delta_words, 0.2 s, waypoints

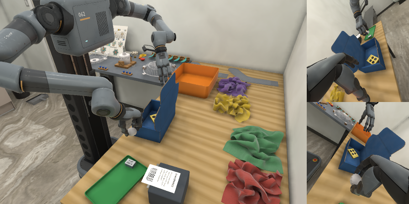R -113 523 585, 2 100 -1, 68 -1 74, 32, tips 16 19 124, 25 68 125, 6 69 124, -14 43 56. L 32 465 935, 13 99 -6, -8 7 99, 93, tips 16 8 123, 29 -101 125, 6 -102 125, -17 -101 122. Base. Camera 639, -2 55 83, 100 4 0

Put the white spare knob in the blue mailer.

R right 30 away 90 tipaway 1 ccw 3 tipleft 1 close 14t501514498i499493498m500495499r500500500 L left 1 down 1 near 1 close 1t500500500i500500500m500500500r500500500 B500500500
